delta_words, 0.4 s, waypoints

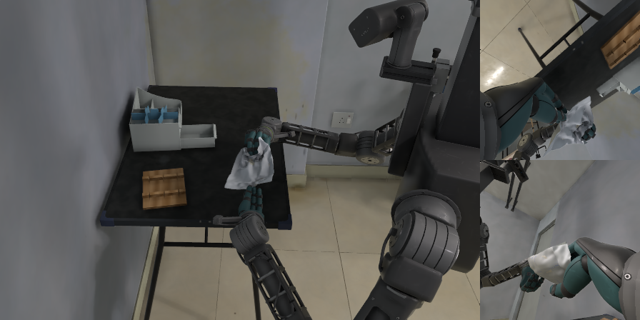R 66 823 1074, -13 32 -94, -40 -88 -25, 40, tips 15 19 125, 23 74 125, 6 74 125, -10 40 66. L 40 830 930, 9 -26 96, -2 -97 -26, 0, tips 16 -43 125, 22 -54 127, 4 -44 123, -12 -47 122. Base. Camera 1737, 1 61 79, 100 -2 0

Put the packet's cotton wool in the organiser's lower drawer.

R left 1 up 13 near 3 tipnear 7 tipleft 1 close 1t500500500i500500500m500500500r500500499 L down 4 away 3 tipaway 9t506455471i496530485m501509494r500500500 B500500500
